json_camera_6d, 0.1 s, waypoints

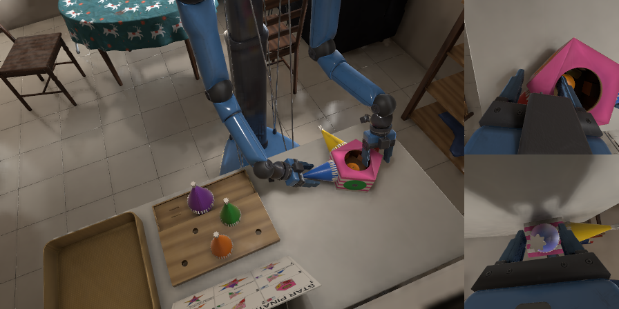R 308 80 1163, 89 13 44, -15 -82 55, 66. L 533 21 1120, 15 82 55, -99 17 2, 70. Base. Camera 1094, -10 -54 -84
{"right": {"position": [0.308, 0.080, 1.163], "rotation": [-0.438, 0.552, 0.709, -0.149, -0.823, 0.548], "gripper": 0.066}, "left": {"position": [0.533, 0.021, 1.120], "rotation": [0.076, 0.545, -0.835, -0.986, 0.168, 0.020], "gripper": 0.070}, "base": [0.000, 0.000, 0.000]}

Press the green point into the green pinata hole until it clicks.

{"right": {"position": [0.293, 0.071, 1.141], "rotation": [-0.432, 0.556, 0.710, -0.153, -0.821, 0.550], "gripper": 0.067}, "left": {"position": [0.529, 0.006, 1.098], "rotation": [0.078, 0.542, -0.837, -0.986, 0.166, 0.016], "gripper": 0.070}, "base": [0.000, 0.000, 0.001]}
